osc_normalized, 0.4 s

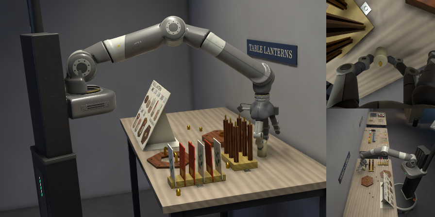R 665 -373 61, 0 0 -100, 87 50 0, 35, tips 0 -30 176, 30 124 157, 0 27 178, -30 124 157. Base. Camera -483 -1592 614, 48 85 -23, 86 -50 -6

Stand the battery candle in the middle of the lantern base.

[0.001, 0.000, 0.034, 0.000, 0.000, 0.000, 0.78, 0.000, 0.088, -0.026, 0.000, -0.074, 0.054, 0.000, -0.112, -0.050, 0.000, -0.074, 0.054, 0.000, 0.000, 0.000]
